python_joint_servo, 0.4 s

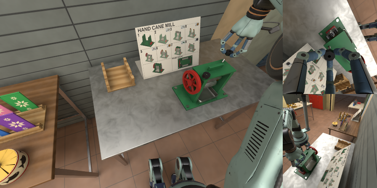R joints 25 25 57 5 87 -154, 523 -225 250, 1 0 -100, -63 78 -1, 26, tips 0 -22 146, 18 9 146, -18 10 146. Torso joints 115. Base. Camera 64 207 593, 57 -3 -82, -5 -100 0
arm.servo_j([0.438, 0.435, 0.987, 0.090, 1.519, -2.688])
arm.gripper.move(0.026)
arm.move_thumb(0.000, -0.022, 0.146)
arm.move_index(0.018, 0.009, 0.146)
arm.move_middle(-0.018, 0.010, 0.146)
torso.move(0.115)
base.move(0.000, 0.000, 0.000)

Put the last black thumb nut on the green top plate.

arm.servo_j([0.431, 0.430, 1.048, 0.081, 1.460, -2.686])
arm.gripper.move(0.011)
arm.move_thumb(0.000, -0.014, 0.143)
arm.move_index(0.009, 0.003, 0.142)
arm.move_middle(-0.009, 0.005, 0.142)
